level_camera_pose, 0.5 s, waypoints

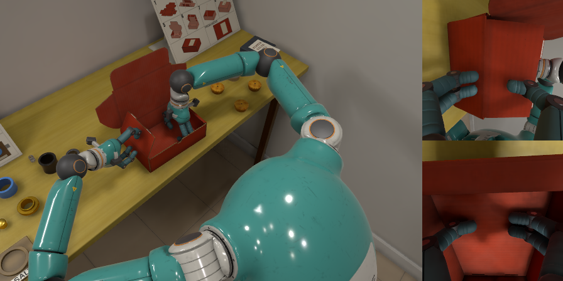R -77 881 742, -10 99 -4, 68 4 -73, 43, tips 0 -31 130, 12 29 128, -12 29 130. L -189 797 628, 53 45 73, 34 -89 30, 40, tips 0 29 129, 12 -27 131, -12 -29 131. Base. Camera 883, 4 78 63, 100 -5 0
R481720435490599496568504427043t500500500i500500500m500500500 L453699407553545573534411530040t500500500i500500500m500500500 B500500500

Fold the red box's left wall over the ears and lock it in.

R481726436490599496569504427059i500514510m500516506 L454705409525584547563449558029t500495499i500504499m500505499
